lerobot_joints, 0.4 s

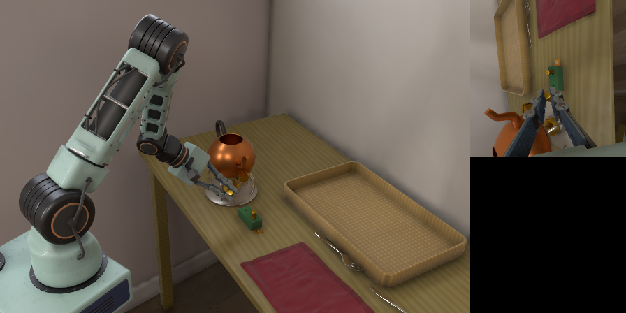R joints 10 42 34 126 -109 56 36, 552 10 110, 57 -42 -70, -74 11 -67, 12. Torso joints 362. Base. Camera -384 -739 935, 68 53 -51, 62 -79 1
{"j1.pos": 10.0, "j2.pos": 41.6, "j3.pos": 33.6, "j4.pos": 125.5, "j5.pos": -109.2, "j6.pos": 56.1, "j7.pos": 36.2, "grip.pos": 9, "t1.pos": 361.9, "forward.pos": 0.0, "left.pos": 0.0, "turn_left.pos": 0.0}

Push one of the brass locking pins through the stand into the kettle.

{"j1.pos": 12.3, "j2.pos": 42.6, "j3.pos": 39.8, "j4.pos": 127.7, "j5.pos": -109.4, "j6.pos": 60.6, "j7.pos": 73.1, "grip.pos": 0, "t1.pos": 361.8, "forward.pos": -0.1, "left.pos": 0.0, "turn_left.pos": 0.0}
